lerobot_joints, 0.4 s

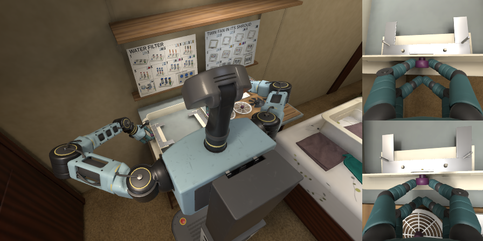R joints 82 66 -95 91 -70 74 -155, 469 -283 46, -9 38 -92, 99 -4 -12, 19, tips 19 -17 130, 19 18 131, -19 5 126, -19 -7 127. L joints 99 53 -120 102 -64 43 -151, 486 138 42, 8 -51 -85, -99 3 -11, 19, tips 19 16 130, 19 -19 131, -19 -6 127, -19 6 127. Torso joints 648. Base. Camera -188 204 828, 64 -27 -72, -44 -90 -6
{"right_j1.pos": 82.0, "right_j2.pos": 65.5, "right_j3.pos": -94.6, "right_j4.pos": 91.5, "right_j5.pos": -70.4, "right_j6.pos": 74.0, "right_j7.pos": -155.5, "right_grip.pos": 17, "right_thumb_x.pos": 18.7, "right_thumb_y.pos": -17.3, "right_thumb_z.pos": 130.1, "right_index_x.pos": 18.6, "right_index_y.pos": 17.5, "right_index_z.pos": 130.6, "right_middle_x.pos": -18.6, "right_middle_y.pos": 5.2, "right_middle_z.pos": 126.2, "right_ring_x.pos": -18.6, "right_ring_y.pos": -6.6, "right_ring_z.pos": 126.5, "left_j1.pos": 98.9, "left_j2.pos": 52.7, "left_j3.pos": -119.6, "left_j4.pos": 102.0, "left_j5.pos": -64.5, "left_j6.pos": 42.6, "left_j7.pos": -150.7, "left_grip.pos": 17, "left_thumb_x.pos": 18.8, "left_thumb_y.pos": 16.1, "left_thumb_z.pos": 130.1, "left_index_x.pos": 18.6, "left_index_y.pos": -18.7, "left_index_z.pos": 131.0, "left_middle_x.pos": -18.6, "left_middle_y.pos": -5.7, "left_middle_z.pos": 127.3, "left_ring_x.pos": -18.6, "left_ring_y.pos": 5.7, "left_ring_z.pos": 127.3, "t1.pos": 647.5, "forward.pos": 0.0, "left.pos": 0.0, "turn_left.pos": 0.0}

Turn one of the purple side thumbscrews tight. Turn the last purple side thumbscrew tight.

{"right_j1.pos": 79.9, "right_j2.pos": 43.6, "right_j3.pos": -96.5, "right_j4.pos": 55.3, "right_j5.pos": -58.3, "right_j6.pos": 101.1, "right_j7.pos": -160.0, "right_grip.pos": 4, "right_thumb_x.pos": 18.7, "right_thumb_y.pos": -3.5, "right_thumb_z.pos": 125.1, "right_index_x.pos": 18.6, "right_index_y.pos": -2.3, "right_index_z.pos": 122.5, "right_middle_x.pos": -18.6, "right_middle_y.pos": -2.2, "right_middle_z.pos": 122.6, "right_ring_x.pos": -18.6, "right_ring_y.pos": 1.0, "right_ring_z.pos": 122.8, "left_j1.pos": 95.4, "left_j2.pos": 64.1, "left_j3.pos": -122.3, "left_j4.pos": 118.3, "left_j5.pos": -114.2, "left_j6.pos": 20.1, "left_j7.pos": -126.3, "left_grip.pos": 4, "left_thumb_x.pos": 18.9, "left_thumb_y.pos": 8.5, "left_thumb_z.pos": 127.6, "left_index_x.pos": 18.6, "left_index_y.pos": -3.4, "left_index_z.pos": 125.5, "left_middle_x.pos": -18.6, "left_middle_y.pos": -1.8, "left_middle_z.pos": 125.4, "left_ring_x.pos": -18.6, "left_ring_y.pos": 1.8, "left_ring_z.pos": 125.4, "t1.pos": 648.1, "forward.pos": 0.1, "left.pos": 0.1, "turn_left.pos": 0.0}
